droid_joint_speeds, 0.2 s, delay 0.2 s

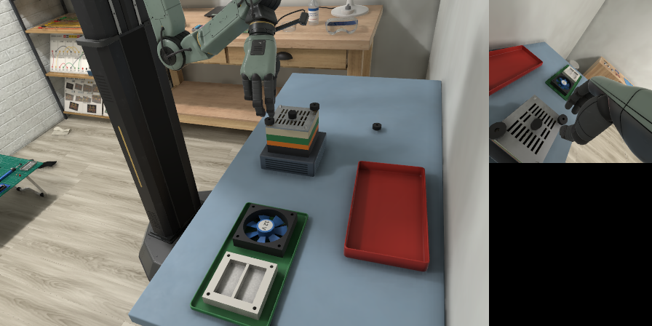R joints -2 -1 124 -38 -109 60, 470 -102 185, 1 1 -100, 26 -97 -1, 38, tips 19 28 149, 31 85 150, 8 84 150, -13 49 79. Torso joints 770. Camera 876 -818 623, -46 66 -60, 86 50 -12

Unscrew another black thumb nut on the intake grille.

[0.00, 0.00, 0.00, 0.00, 0.00, 0.00, 0.67, 0.000, 0.000, 0.000, 0.000, 0.000, 0.000, 0.000, 0.000, 0.000, 0.000, 0.000, 0.000, 0.000]
